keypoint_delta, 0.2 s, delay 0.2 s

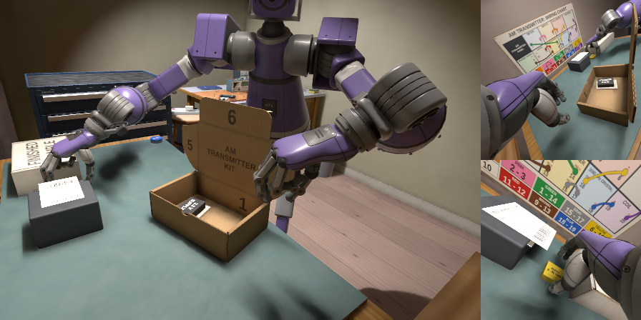R -418 366 635, -14 99 -10, -81 -17 -56, 62, tips 15 7 125, 24 84 126, 7 84 126, -10 40 66. L 76 233 395, -20 97 14, 97 18 15, 26, tips 15 -27 124, 24 -67 125, 6 -68 125, -10 -40 66. Base. Camera 419, 2 41 91, 100 -5 0

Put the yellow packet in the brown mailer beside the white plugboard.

R500519501490498493510502507t500504500i500492500m500491500r500500500 L500500500t500500500i500500500m500500500r500500500 B500500500
